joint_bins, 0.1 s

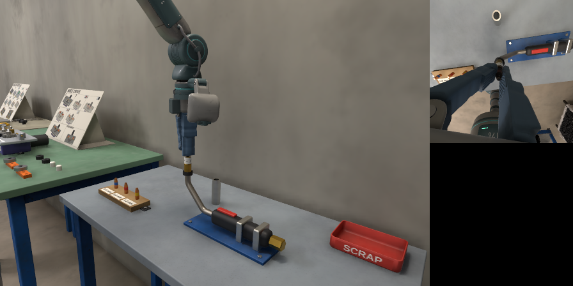R joints 10 37 102 -1 40 -168, 577 -94 188, -1 -1 -100, -36 -93 1, 10. Torso joints 254. Camera 130 -625 369, 70 68 -22, 70 -71 2

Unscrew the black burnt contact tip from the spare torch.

128 128 128 128 128 128 69 128
